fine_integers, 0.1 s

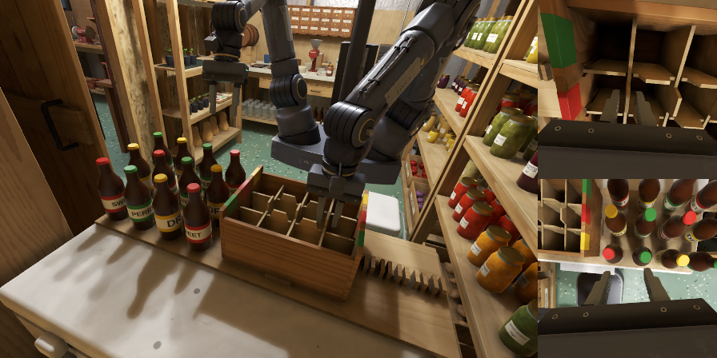R 384 -286 284, 29 5 -96, 17 -99 0, 49. L 514 48 124, 1 1 -100, -1 -100 -1, 23. Base. Camera 979 63 500, -80 -28 -53, -36 93 5
38379,-28583,28411,-30702,-2564,-4653,4931,51366,4788,12418,-31355,123,-82,2331,0,0,0

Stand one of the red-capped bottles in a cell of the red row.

39353,-26733,26033,-30875,-1630,-4405,4931,51256,5013,16019,-31367,133,-100,2331,1,6,0
